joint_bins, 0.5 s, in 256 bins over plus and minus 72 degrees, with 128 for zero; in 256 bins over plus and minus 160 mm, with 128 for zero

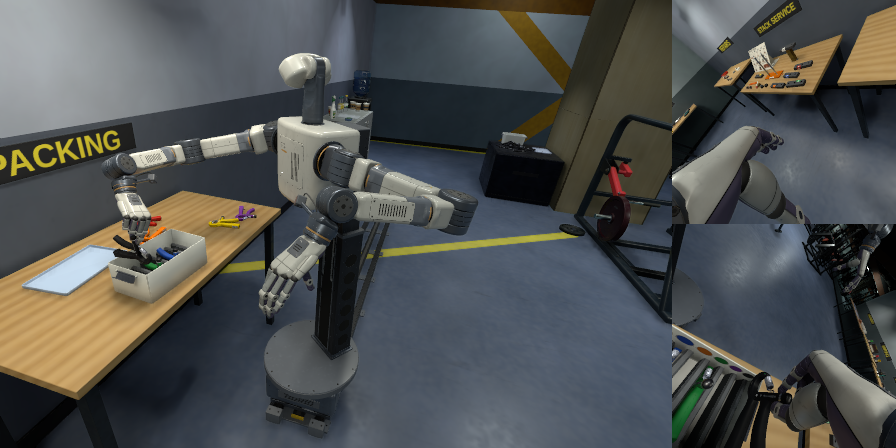R joints 74 32 -73 75 103 -72 -82, 618 -96 218, 29 5 -96, -39 92 -7, 4, tips 16 33 125, 16 59 126, 7 44 66, -10 42 59, -22 41 53. L joints 105 108 -96 124 -103 65 -157, 400 480 303, 0 1 -100, -100 -8 0, 96, tips 15 12 123, 21 -106 124, 4 -106 125, -13 -107 122, -28 -104 102. Torso joints 749. Base. Camera 688 1000 767, -55 -71 -44, -81 58 7

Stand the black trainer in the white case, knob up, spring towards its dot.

127 129 128 130 127 130 128 0 128 128 128 128 128 128 128 128 128 128 128 128 128 128 128 128 128 128 128 128 128 128 255 128 128 128 128 128 128 128 128 128 128 128 128 128 128 128 128 128 128 128
